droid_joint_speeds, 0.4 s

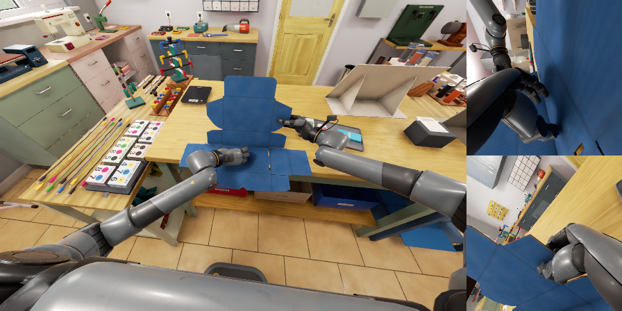R joints 51 63 -77 89 49 20 128, 687 -132 145, 11 99 -1, 96 -11 -26, 0, tips 17 45 122, 25 61 124, 6 60 125, -14 62 120. L joints 13 37 -43 113 22 -29 -46, 577 46 20, 80 -4 -60, -3 99 -11, 51, tips 17 -15 124, 27 -83 125, 6 -81 125, -16 -81 121. Torso joints 711. Base. Head 7 50. Camera 123 8 561, 64 7 -77, 11 -99 0

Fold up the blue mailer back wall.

[0.13, -0.02, -0.15, -0.08, -0.02, 0.02, 0.16, 1.00, 0.000, 0.000, 0.000, 0.000, 0.000, 0.000, 0.000, 0.000, 0.000, 0.000, 0.000, 0.000, 0.03, 0.02, -0.01, -0.01, 0.05, 0.01, -0.01, 0.46, -0.001, 0.006, 0.000, 0.000, 0.004, 0.000, 0.000, 0.000, 0.000, 0.000, 0.000, 0.000, 0.000, 0.000, 0.000, 0.000, 0.00, 0.00]
